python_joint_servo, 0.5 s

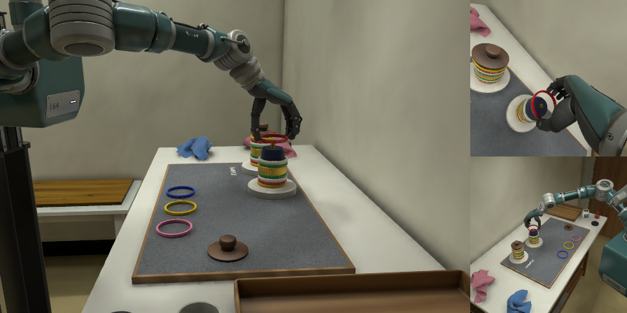R joints 106 22 -108 83 83 -48 36, 648 44 159, 3 -2 -100, 85 52 1, 66, tips 15 7 124, 21 89 125, 4 88 125, -12 83 122, -27 85 109. Torso joints 638. Camera 760 -872 361, -21 94 -27, 98 22 0
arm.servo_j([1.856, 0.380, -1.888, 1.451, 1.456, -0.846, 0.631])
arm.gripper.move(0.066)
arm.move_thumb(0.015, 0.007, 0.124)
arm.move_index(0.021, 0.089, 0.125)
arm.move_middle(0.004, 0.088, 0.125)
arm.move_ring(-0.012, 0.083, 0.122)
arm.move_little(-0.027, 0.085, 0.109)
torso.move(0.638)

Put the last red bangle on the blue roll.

arm.servo_j([1.795, 0.378, -1.911, 1.460, 1.376, -0.801, 0.680])
arm.gripper.move(0.051)
arm.move_thumb(0.014, 0.019, 0.124)
arm.move_index(0.020, 0.081, 0.125)
arm.move_middle(0.004, 0.085, 0.125)
arm.move_little(-0.027, 0.086, 0.109)
